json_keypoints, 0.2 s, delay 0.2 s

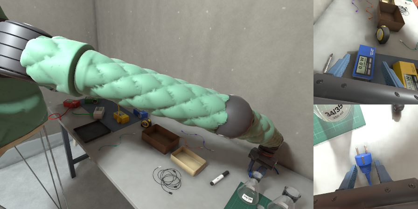R 630 -958 18, -10 5 -99, 43 90 0, 46. L 856 -121 92, -28 -71 -65, -93 37 0, 80. Base. Camera -175 -730 674, 82 36 -44, 43 -90 7
{"right": {"points": [641.9, -963.4, 137.0, 616.3, -987.6, 17.6, 644.5, -927.6, 17.7]}, "left": {"points": [890.2, -36.2, 169.7, 809.9, -102.9, 92.3, 902.7, -139.7, 92.1]}, "base": [0.0, 0.0, 0.000]}

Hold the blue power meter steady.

{"right": {"points": [642.9, -963.9, 136.9, 627.0, -966.9, 17.6, 635.5, -948.8, 17.6]}, "left": {"points": [890.4, -36.4, 169.7, 810.1, -103.1, 92.2, 902.8, -139.8, 92.0]}}
